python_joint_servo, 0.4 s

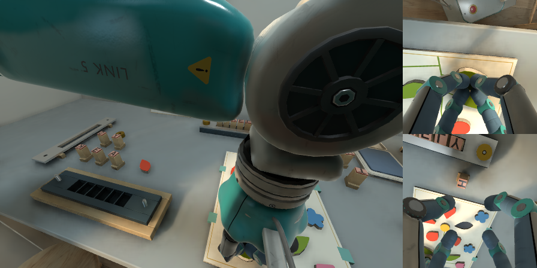R joints 68 62 -64 110 -94 89 26, 436 -252 135, 1 0 -100, -81 -59 0, 47, tips 0 -30 124, 30 0 123, 0 30 124, -30 0 123. L joints 78 1 -86 98 -109 84 -132, 240 -90 29, 0 0 -100, -41 91 0, 6, tips 0 10 123, 10 0 123, 0 -10 123, -10 0 123. Torso joints 447. Base. Head -10 33. Camera 164 -16 260, 82 -15 -55, -18 -98 0
right.servo_j([1.195, 1.074, -1.123, 1.922, -1.649, 1.548, 0.456])
right.gripper.move(0.047)
right.move_thumb(0.000, -0.030, 0.124)
right.move_index(0.030, 0.000, 0.123)
right.move_middle(0.000, 0.030, 0.124)
right.move_ring(-0.030, 0.000, 0.123)
left.servo_j([1.362, 0.009, -1.497, 1.714, -1.895, 1.461, -2.301])
left.gripper.move(0.006)
left.move_thumb(0.000, 0.010, 0.123)
left.move_index(0.010, 0.000, 0.123)
left.move_middle(0.000, -0.010, 0.123)
left.move_ring(-0.010, 0.000, 0.123)
torso.move(0.447)
base.move(0.000, 0.000, 0.000)
head.move(-0.179, 0.579)

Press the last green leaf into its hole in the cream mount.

right.servo_j([1.197, 1.075, -1.122, 1.919, -1.646, 1.549, 0.453])
right.move_thumb(0.000, -0.031, 0.123)
left.servo_j([1.329, 0.000, -1.516, 1.690, -1.926, 1.451, -2.316])
left.move_index(0.009, 0.000, 0.124)
torso.move(0.446)
